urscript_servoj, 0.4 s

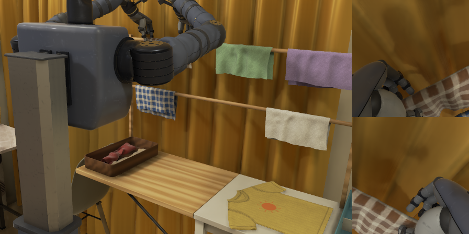R joints 100 9 -71 61 56 -79 60, 715 -3 578, 17 19 -97, 98 -12 15, 13, tips 15 27 125, 15 66 125, 6 43 74, -10 40 66, -21 39 60. L joints 103 29 -76 54 84 -71 22, 733 197 576, 4 -21 -98, -99 11 -6, 13, tips 15 -27 125, 15 -67 126, 6 -43 74, -10 -40 67, -21 -39 60. Torso joints 861. Base. Camera -715 -689 680, 86 43 -28, 46 -89 4
servoj([1.7531, 0.1637, -1.2422, 1.0711, 0.9815, -1.3760, 1.0447]) # right
rq_move(220) # right
set_thumb([0.015, 0.027, 0.125]) # right
set_index([0.015, 0.066, 0.125]) # right
set_middle([0.006, 0.043, 0.074]) # right
set_ring([-0.010, 0.040, 0.066]) # right
set_little([-0.021, 0.039, 0.060]) # right
servoj([1.8029, 0.5093, -1.3269, 0.9364, 1.4703, -1.2457, 0.3898]) # left
rq_move(219) # left
set_thumb([0.015, -0.027, 0.125]) # left
set_index([0.015, -0.067, 0.126]) # left
set_middle([0.006, -0.043, 0.074]) # left
set_ring([-0.010, -0.040, 0.067]) # left
set_little([-0.021, -0.039, 0.060]) # left
set_torso([0.861])
set_base([0.000, 0.000, 0.0000])

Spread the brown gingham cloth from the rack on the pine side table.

servoj([1.7625, 0.1296, -1.2169, 0.9815, 1.0440, -1.4173, 0.9899]) # right
rq_move(239) # right
set_thumb([0.015, 0.032, 0.124]) # right
set_index([0.015, 0.062, 0.125]) # right
set_middle([0.006, 0.044, 0.073]) # right
servoj([1.8027, 0.5058, -1.3261, 0.9294, 1.4733, -1.2504, 0.3869]) # left
rq_move(240) # left
set_thumb([0.015, -0.031, 0.124]) # left
set_index([0.015, -0.063, 0.125]) # left
set_middle([0.006, -0.044, 0.074]) # left
set_ring([-0.010, -0.040, 0.066]) # left
set_little([-0.021, -0.039, 0.059]) # left
set_base([0.000, 0.000, 0.0003])
